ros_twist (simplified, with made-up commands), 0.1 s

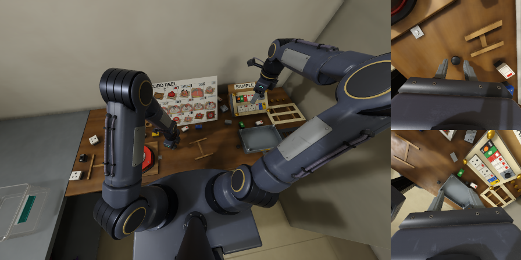R 442 -379 1115, 0 0 -100, 71 -71 0, 58. L 379 64 840, 0 0 -100, 87 -50 0, 38. Base. Camera 38 -13 1588, 49 -8 -87, -16 -99 0

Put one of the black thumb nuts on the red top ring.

right_twist: {linear: {x: 0.000, y: 0.000, z: 0.000}, angular: {x: 0.00, y: 0.00, z: 0.00}}
right_gripper: {position: 0.058}
left_twist: {linear: {x: 0.002, y: 0.001, z: -0.044}, angular: {x: 0.00, y: 0.00, z: 0.00}}
left_gripper: {position: 0.038}
cmd_vel: {linear: {x: 0.000, y: 0.000}, angular: {z: 0.00}}
